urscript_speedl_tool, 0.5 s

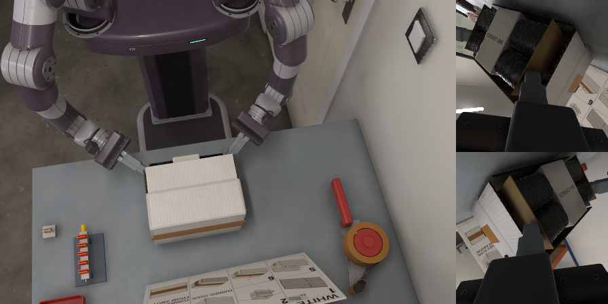R -206 1108 459, 84 29 -46, 54 -31 78, 0. L 15 1109 499, -61 29 -74, 79 31 -53, 0. Base. Camera 1205, 1 91 42, 100 -1 0

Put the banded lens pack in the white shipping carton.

speedl(in_tool([0.011, -0.015, 0.017, 0.00, 0.00, 0.00]), a=5) # right
rq_move(255) # right
speedl(in_tool([0.011, 0.018, 0.015, 0.00, 0.00, 0.00]), a=5) # left
rq_move(255) # left
set_base([0.000, 0.000, 0.000])
